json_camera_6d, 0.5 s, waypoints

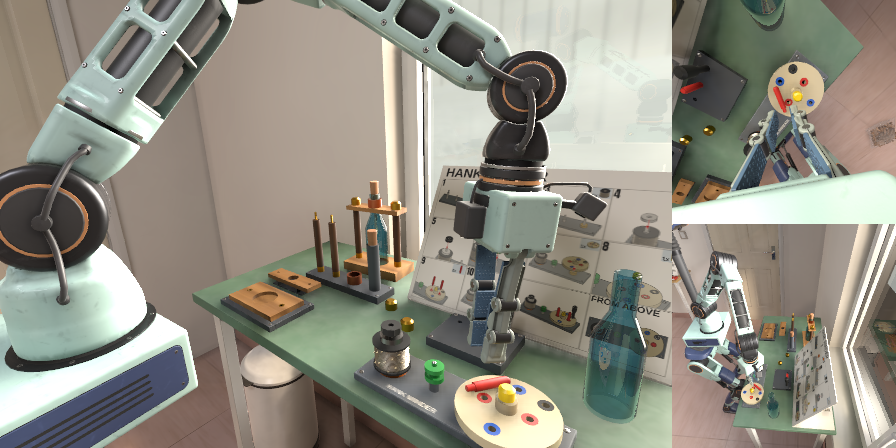R 182 136 441, -2 97 26, 9 26 -96, 23. Base. Camera 1157, -8 -96 -27
{"arm": {"position": [0.182, 0.136, 0.441], "rotation": [0.995, -0.001, 0.096, 0.093, 0.258, -0.962], "gripper": 0.023}, "base": [0.000, 0.000, 0.000]}

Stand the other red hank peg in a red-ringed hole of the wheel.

{"arm": {"position": [0.243, 0.101, 0.602], "rotation": [0.995, -0.057, -0.088, -0.068, 0.282, -0.957], "gripper": 0.026}, "base": [0.000, 0.000, 0.000]}
